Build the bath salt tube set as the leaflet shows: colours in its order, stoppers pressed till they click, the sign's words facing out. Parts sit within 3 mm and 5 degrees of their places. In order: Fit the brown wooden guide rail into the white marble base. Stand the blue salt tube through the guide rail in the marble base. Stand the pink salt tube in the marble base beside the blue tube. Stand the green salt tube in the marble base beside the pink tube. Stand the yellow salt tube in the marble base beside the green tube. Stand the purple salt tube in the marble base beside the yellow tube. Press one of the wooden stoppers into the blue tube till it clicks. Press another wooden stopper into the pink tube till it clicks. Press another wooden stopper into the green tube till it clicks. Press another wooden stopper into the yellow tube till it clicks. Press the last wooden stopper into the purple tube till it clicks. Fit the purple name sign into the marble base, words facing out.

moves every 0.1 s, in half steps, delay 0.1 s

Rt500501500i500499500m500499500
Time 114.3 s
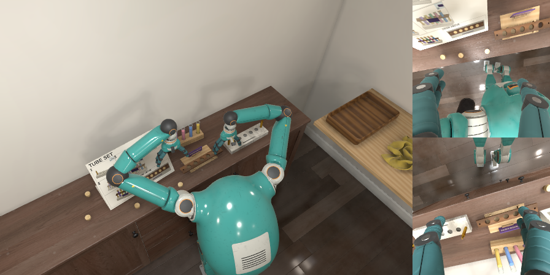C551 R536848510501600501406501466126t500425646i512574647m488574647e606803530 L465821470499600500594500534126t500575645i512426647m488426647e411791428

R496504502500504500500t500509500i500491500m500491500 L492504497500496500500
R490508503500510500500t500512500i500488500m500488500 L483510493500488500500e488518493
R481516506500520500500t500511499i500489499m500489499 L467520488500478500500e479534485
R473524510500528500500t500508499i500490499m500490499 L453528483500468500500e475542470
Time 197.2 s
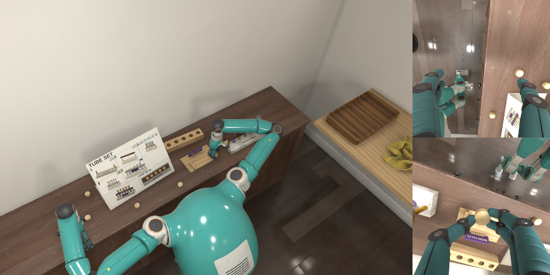C551 R522865514498600499441498419017t500483645i512519646m488515647e597815510 L365859391500600500444500583126t500575645i512426647m488426647e398818326

R566482564500550497500
R565484566500550500500
R564484564500552500500
R564484564502552499500e516500479
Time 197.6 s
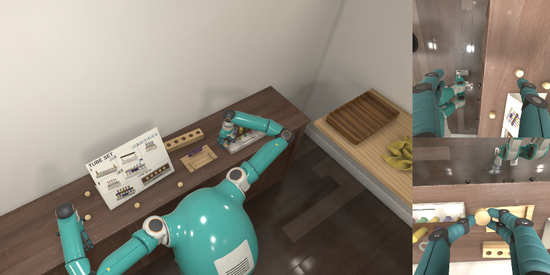C551 R537861528499600499415498447017t500483645i512519646m488515647e606812499 L365859391500600500444500583126t500575645i512426647m488426647e398818326

R564484564502550499500
R564482564500550500500
R565482566500552500500
R564482564502552499500
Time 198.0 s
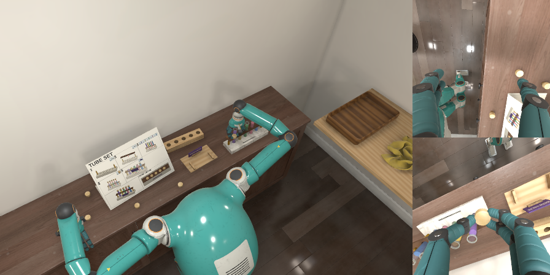C551 R551857542498600499401498484017t500483645i512519646m488515647e609812495 L365859391500600500444500583126t500575645i512426647m488426647e398818326

R564484564502550499500
R564484564502550499500t500526487i500476489
R564484564500552500500
R564482564500552500500
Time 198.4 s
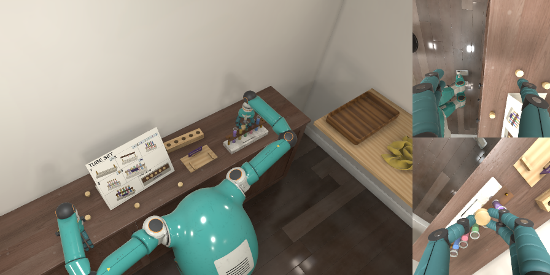C551 R565854556498600500402498522017t500483645i512519646m488515647e608812496 L365859391500600500444500583126t500575645i512426647m488426647e398818326

R565484566502550499500
R564484564502550499500
R562484563502552499500
R556490558502548499500
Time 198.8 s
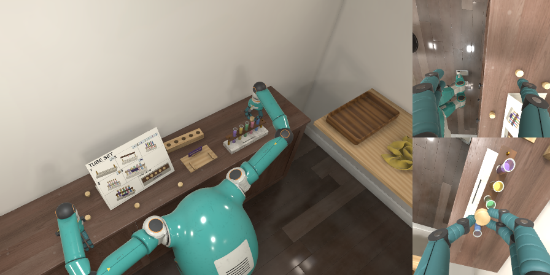C551 R579850569498600501418498557017t500483645i512519646m488515647e604814502 L365859391500600500444500583126t500575645i512426647m488426647e398818326

R549500550502544499500
R535518536500534500500
R521530522502522499500
R509522511500510497500
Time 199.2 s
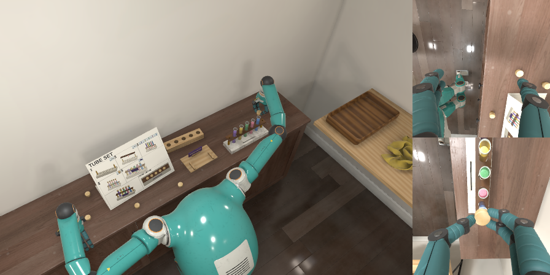C551 R590850580498600501441498580017t500483645i512519646m488515647e598816509 L365859391500600500444500583126t500575645i512426647m488426647e398818326

hold
hold
hold
hold
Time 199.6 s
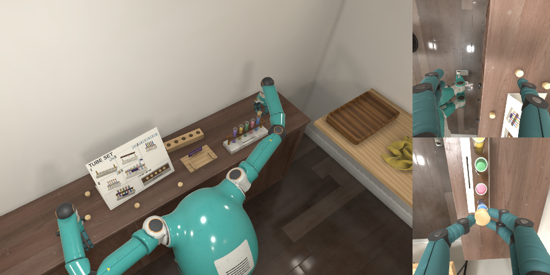C551 R591853581499600501444499583017t500483645i512519646m488515647e598817510 L365859391500600500444500583126t500575645i512426647m488426647e398818326

hold
hold
R497500500
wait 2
R500498500501502502500
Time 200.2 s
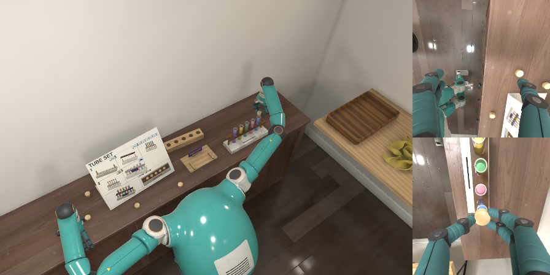C551 R590853581500600501444499583017t500483645i512519646m488515647e598817510 L365859391500600500444500583126t500575645i512426647m488426647e398818326

hold
R500500500500500500500
hold
hold
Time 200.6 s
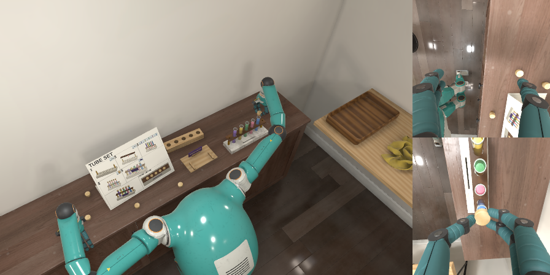C551 R590853581499600502445498583017t500483645i512519646m488515647e598817509 L365859391500600500444500583126t500575645i512426647m488426647e398818326

hold
R502502499
R500506500
R500510500
R501512502
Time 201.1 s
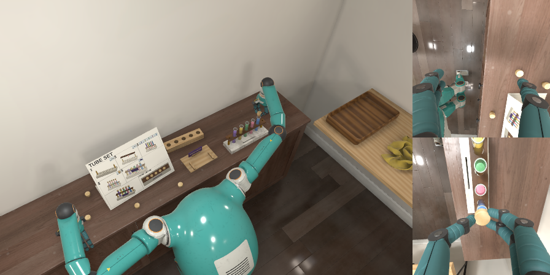C551 R590854581499600501445498583017t500483645i512519646m488515647e598817509 L365859391500600500444500583126t500575645i512426647m488426647e398818326

R501512502
R500512500
R500510500
R500510500
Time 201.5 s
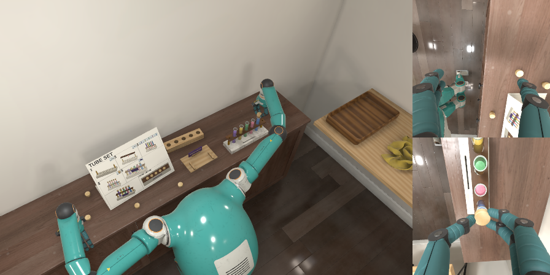C551 R591856581499600501445498583017t500483645i512519646m488515647e599817509 L365859391500600500444500583126t500575645i512426647m488426647e398818326

R500510500
R500510500
R500508500
R500508500
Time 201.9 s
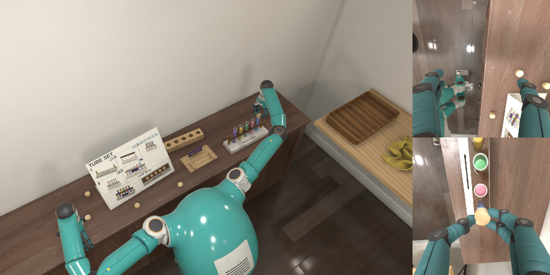C551 R591858581499600501445498583017t500483645i512519646m488515647e600817508 L365859391500600500444500583126t500575645i512426647m488426647e398818326

R500508500
R500510500
R500510500
R500510500
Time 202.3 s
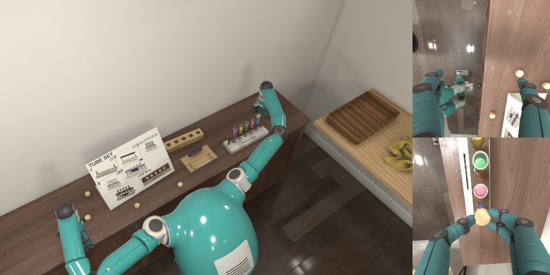C551 R591860581499600501445498583017t500483645i512519646m488515647e600817508 L365859391500600500444500583126t500575645i512426647m488426647e398818326

R500512500
R500514500
R498518501
R498522501
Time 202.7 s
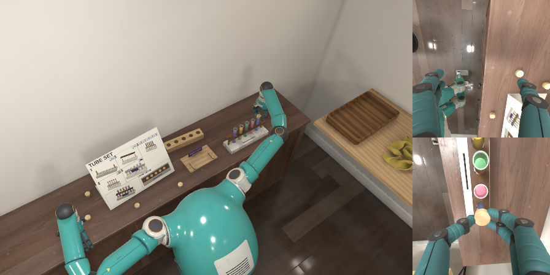C551 R591861581499600502445497583017t500483645i512518646m488515647e600817507 L365859391500600500444500583126t500575645i512426647m488426647e398818326

R501524502
R500502503500500500500t500528485i500478491
R500500503
hold
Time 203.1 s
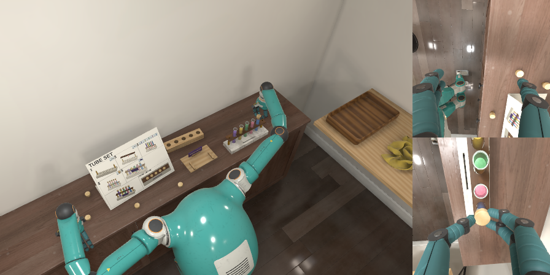C551 R590861581499600503445497583017t500483645i512519646m488515646e601817507 L365859391500600500444500583126t500575645i512426647m488426647e398818326

hold
hold
hold
R500500500497500500500t500523489i500481493m500482492
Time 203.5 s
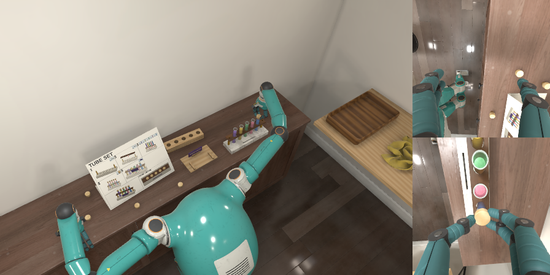C551 R591861581499600503445497583017t500483644i512519646m488515646e601817507 L365859391500600500444500583126t500575645i512426647m488426647e398818326

Rt500509497i500493498m500493498
Rt500499500i500501500m500501500
Rt500498500i500502500m500501500
Rt500497500i500503500m500502500
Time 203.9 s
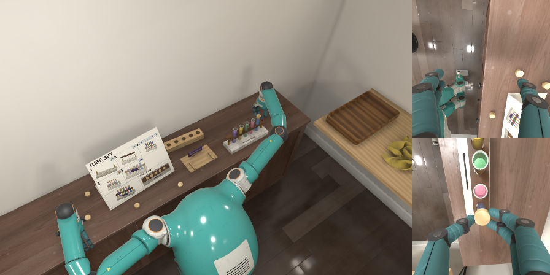C551 R590861581499600502445498583020t500481645i512521647m488517647e600817508 L365859391500600500444500583126t500575645i512426647m488426647e398818326

Rt500497500i500503500m500503500
Rt500492500i500507500m500511500
R500498500i500505500
Ri500502500m500507500
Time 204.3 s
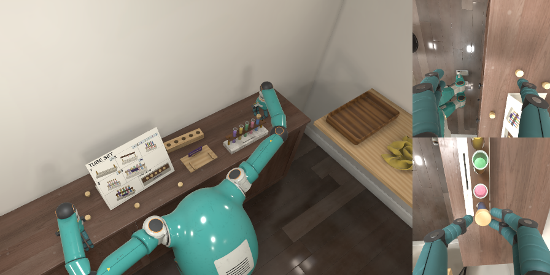C551 R591861581499600501445498583032t500475645i512526647m488523647e600817508 L365859391500600500444500583126t500575645i512426647m488426647e398818326

R500496500m500502500
R499480498
R495460497t500498501i500502500m500502500
R479442484
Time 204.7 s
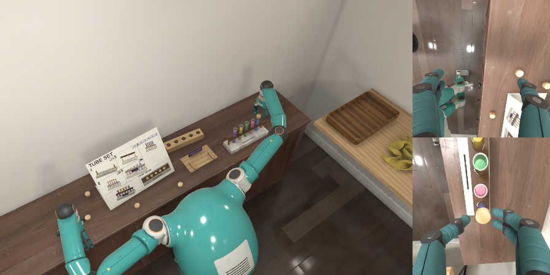C551 R590858581499600502445498583038t500472645i512527647m488527647e600817508 L365859391500600500444500583126t500575645i512426647m488426647e398818326

R460438468
R437462446
R417496428
R408518418
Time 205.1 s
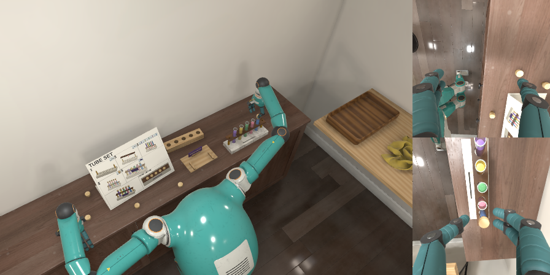C551 R580848573499600502445498583042t500470646i512529647m488529647e601815506 L365859391500600500444500583126t500575645i512426647m488426647e398818326

R405528417497500500500
R405532417
R404532419
R405532417497500503500
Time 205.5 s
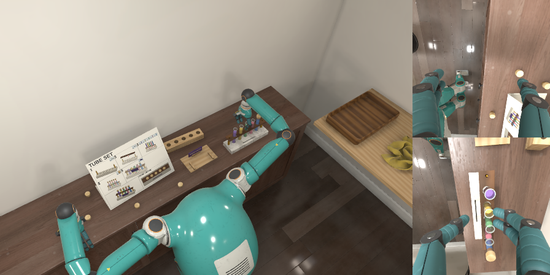C551 R560854555501600502445499583042t500470646i512529647m488529647e606811498 L365859391500600500444500583126t500575645i512426647m488426647e398818326

R405534417
R405534420
R404532419
R404530419496500501500
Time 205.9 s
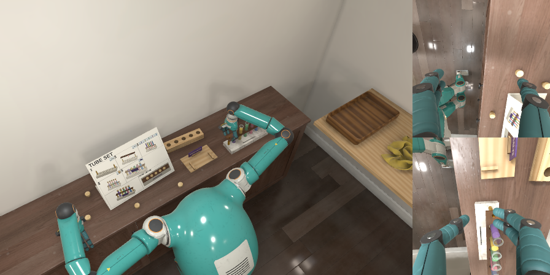C551 R539860538500600502445499583042t500470646i512529647m488529647e605812500 L365859391500600500444500583126t500575645i512426647m488426647e398818326

R405532417
R407532419e440524563
R407530419e427524566
R405528420
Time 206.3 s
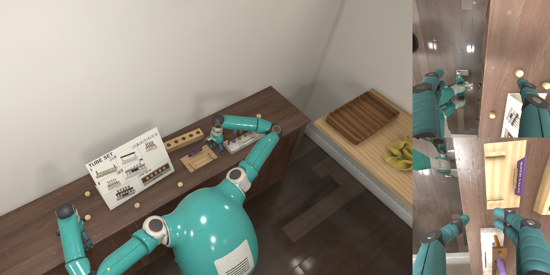C551 R519867520500600501444499583042t500470646i512529647m488529647e595818513 L365859391500600500444500583126t500575645i512426647m488426647e398818326

R408532420497500500500
R407532419
R407530419
R408530420498500501500e363524533
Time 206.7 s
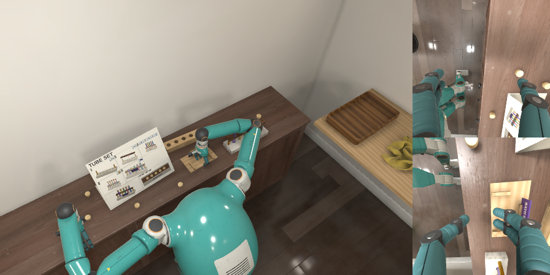C551 R499874503501600501444500583042t500470646i512529647m488529647e571825527 L365859391500600500444500583126t500575645i512426647m488426647e398818326

R408530420e359522518
R411528424497500500500e365520506
R418526430
R437520446
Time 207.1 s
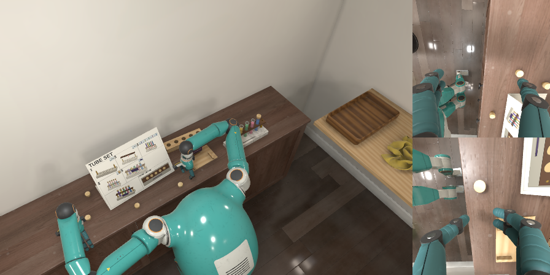C551 R479880486501600500444501583042t500470646i512529647m488529647e540830532 L365859391500600500444500583126t500575645i512426647m488426647e398817326

R458512462
R479506481
R493502495
hold
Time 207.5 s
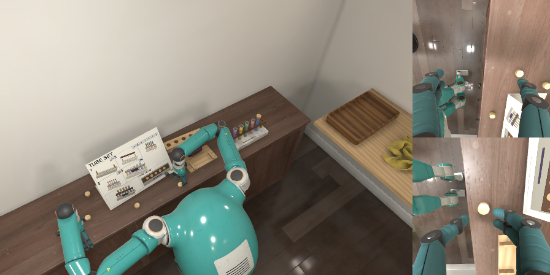C551 R471882479501600500444501583042t500470646i512529647m488529647e525832530 L365859391500600500444500583126t500575645i512426647m488426647e398818326

hold
hold
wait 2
R500510500
R498522501
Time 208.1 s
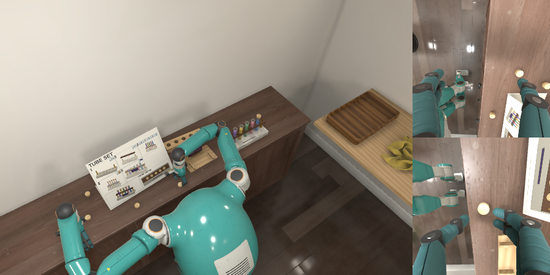C551 R471882479501600499444501583042t500470646i512529647m488529647e526832530 L365859391500600500444500583126t500575645i512426647m488426647e398818326

R498530501
R498534501
R500534500
R500530500t500505500i500496500m500495500
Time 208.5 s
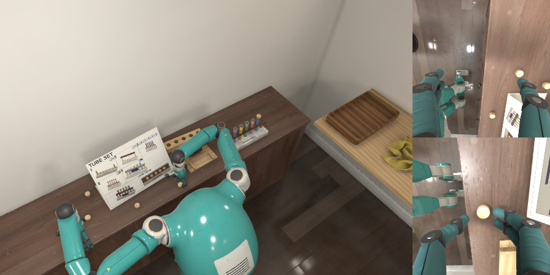C551 R471888479501600499444501583042t500470646i512529647m488529647e526836530 L365859391500600500444500583126t500575645i512426647m488426647e398818326

R500526500t500506500i500495500m500494500
R500522500t500506500i500495500m500494500
R500512500t500506500i500495500m500494500
R500504500t500506500i500495500m500494500
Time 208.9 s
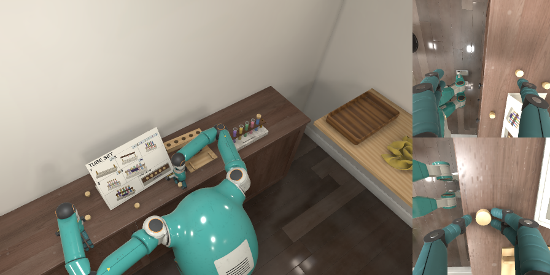C551 R471894479501600499444501583032t500475646i512525647m488524647e526839530 L365859391500600500444500583126t500575645i512426647m488426647e398818326

Rt500506500i500495500m500494500
Rt500506500i500495500m500494500
Rt500501499i500495500m500499499
Rt500507498i500496499m500494498
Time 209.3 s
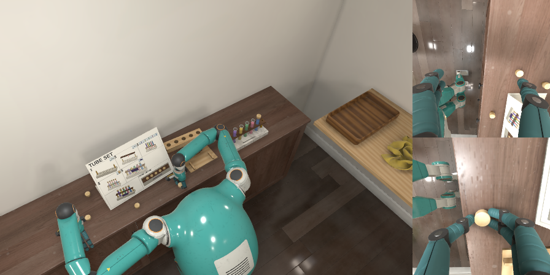C551 R471895479501600499444501583021t500481646i512520647m488519648e526840530 L365859391500600500444500583126t500575645i512426647m488426647e398818326

Rt500518492i500488495m500485494
Rt500528486i500481492m500479491
Rt500522490i500485494m500482493
hold
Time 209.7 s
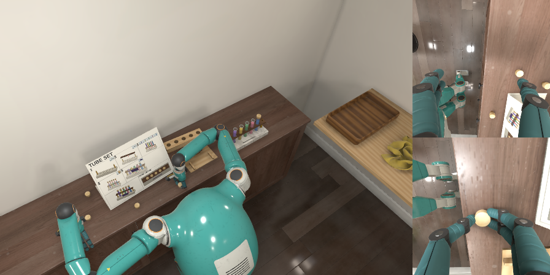C551 R471895479501600499444501583018t500483645i512518646m488518647e526840530 L365859391500600500444500583126t500575645i512426647m488426647e398818326

hold
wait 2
R497500500
hold
hold
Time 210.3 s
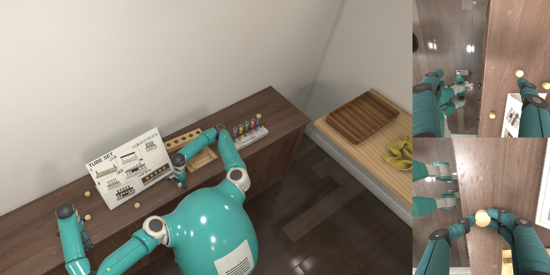C551 R471895479501600499444501583017t500483645i512517646m488518647e526840530 L365859391500600500444500583126t500575645i512426647m488426647e398818326

hold
R504482502
R511464507
R533454524
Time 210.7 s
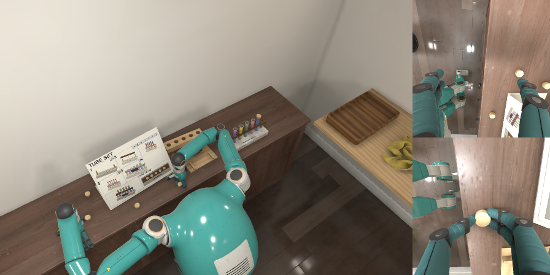C551 R471892480501600499444501583018t500483645i512518646m488518647e526839530 L365859391500600500444500583126t500575645i512426647m488426647e398818326

R557454541
R579458554501500502500
R592466564t500522490i500484494m500481493
R597470567e646466488
